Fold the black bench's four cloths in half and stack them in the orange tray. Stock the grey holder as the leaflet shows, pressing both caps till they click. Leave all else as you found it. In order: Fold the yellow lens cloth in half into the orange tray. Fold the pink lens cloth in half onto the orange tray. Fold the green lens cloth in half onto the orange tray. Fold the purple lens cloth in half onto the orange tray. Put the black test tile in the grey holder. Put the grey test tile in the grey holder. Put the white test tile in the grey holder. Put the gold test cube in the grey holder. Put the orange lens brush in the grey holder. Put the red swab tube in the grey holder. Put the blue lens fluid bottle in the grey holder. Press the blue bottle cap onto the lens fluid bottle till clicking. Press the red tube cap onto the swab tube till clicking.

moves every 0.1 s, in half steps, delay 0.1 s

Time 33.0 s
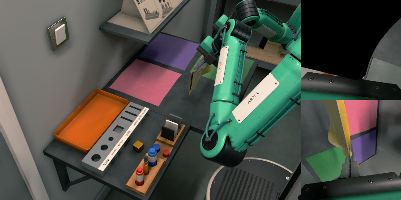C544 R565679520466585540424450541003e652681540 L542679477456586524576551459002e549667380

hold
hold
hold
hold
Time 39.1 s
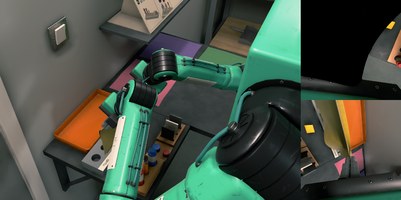C544 R486683455461581543427444539003e587676462 L462683412450583526573556460002e479667310

R457522550503500503500 L457522550503500505500
R457520550503500505500 L457522550
R457520552503500505500 L454522548503500505500
R455522552501500506500 L455520550503500505500
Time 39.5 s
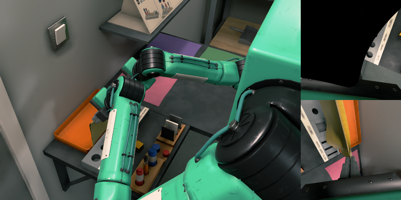C544 R477687465459580544429441539003e585674465 L454687422448581528571558461002e478666316

R455522550501500506500 L455522550503500505500
R457522550503500505500 L454520548
R457518541 L456518540503500503500
R457514533503500503500 L457514533503500503500
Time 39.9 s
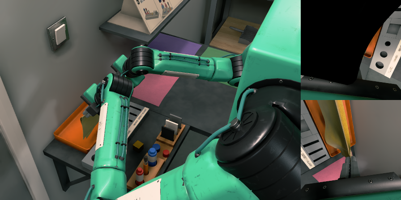C544 R466693477456578546431439538003e580672468 L443692433446579529570561463002e477663326

R455512527 L455512527501500504500
R457512527 L455512525501500504500
R457512527501500504500 L455512525
R458512529 L457512527503500503500
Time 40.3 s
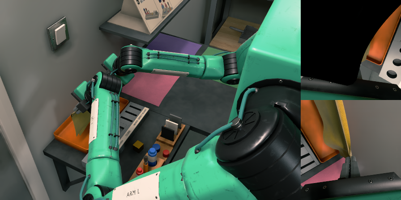C544 R458695482455577546431438537003e575670469 L435695439445578529568563463002e476662330

R458512529503500503500 L455510527
R459512526 L457512525
R467514518 L467514518500500502500
R478514512 L476514510
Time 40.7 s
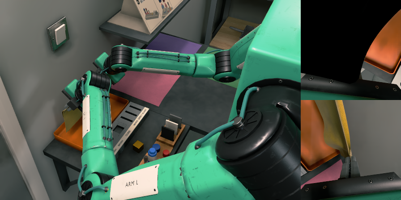C544 R448699489454575547433436537003e567668469 L425699446444577530568564463002e474658337

R483512506 L483514506
R483512506 L483512506
R483514508 L483514506
R485514508 L483514506
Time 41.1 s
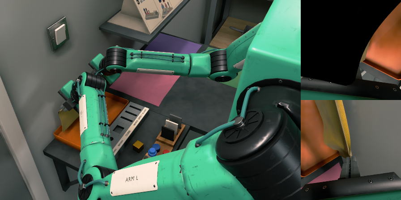C544 R444702491454575547433436537003e563667468 L421702448443577530567564463002e474657340

R491508504 L488508503
hold
R501496498
hold
